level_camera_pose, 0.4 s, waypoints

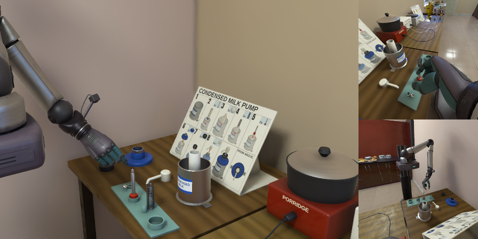R -185 507 1092, 51 78 36, 58 -1 -81, 14, tips 15 26 125, 15 67 126, 6 43 74, -10 40 66, -22 39 59. Base. Camera 644, 0 33 95, 100 0 0
R454627523551578536558499419014t500500500i500500500m500500500r500500500l500500500 B500500500

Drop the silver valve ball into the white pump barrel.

R445642526554578531550500414014t500500499i500500499
